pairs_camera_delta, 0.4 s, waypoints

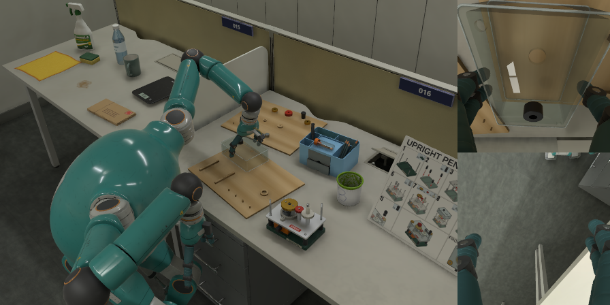R -78 269 1284, 7 80 59, 28 -58 76, 126, tips 0 -75 146, 12 74 147, -12 74 147. L 62 -19 1942, -8 66 74, -80 41 -45, 105, tips 0 62 146, 12 -59 147, -12 -60 147. Base. Camera 1196, -7 -80 -59

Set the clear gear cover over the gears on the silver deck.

R: position x=+0 y=+0 z=+0 | L: position x=-2 y=-18 z=-13 grip=-15 thumb thumb_x=+0 thumb_y=-17 thumb_z=+1 index index_x=+0 index_y=+15 index_z=+1 middle middle_x=+0 middle_y=+13 middle_z=+1 | base forward=+0 left=+0 turn_left=+0.0
